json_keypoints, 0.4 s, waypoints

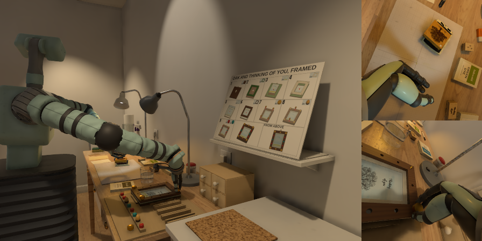R 591 -255 48, 0 -1 -100, 60 80 -1, 15, tips 11 25 105, 19 52 106, 3 52 105. L 446 241 113, 90 -15 -42, 33 -41 85, 13, tips 10 -16 105, 17 -43 105, 3 -42 105. Base. Camera 197 -1168 445, 41 91 -9, 91 -41 -1
{"right": {"points": [591.3, -253.7, 167.7, 580.8, -268.7, 47.9, 601.7, -241.0, 47.6], "thumb": [10.9, 25.0, 104.8], "index": [18.7, 52.2, 105.8], "middle": [3.5, 52.4, 105.3]}, "left": {"points": [338.5, 258.7, 162.8, 451.5, 233.7, 127.0, 440.6, 247.4, 98.5], "thumb": [10.0, -16.3, 105.0], "index": [17.3, -43.1, 105.5], "middle": [2.7, -41.6, 104.8]}, "base": [0.0, 0.0, 0.000]}

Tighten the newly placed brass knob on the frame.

{"right": {"points": [591.6, -253.0, 166.8, 581.4, -257.0, 46.9, 600.6, -250.2, 46.7], "thumb": [14.9, 44.0, 98.8], "index": [16.7, 39.3, 101.8], "middle": [3.5, 46.1, 103.2]}, "left": {"points": [339.0, 259.5, 162.3, 452.0, 234.6, 126.4, 441.2, 248.2, 98.2], "thumb": [10.0, -16.1, 105.0], "index": [17.2, -42.4, 105.2], "middle": [3.1, -41.0, 104.6]}, "base": [0.0, 0.0, -0.001]}
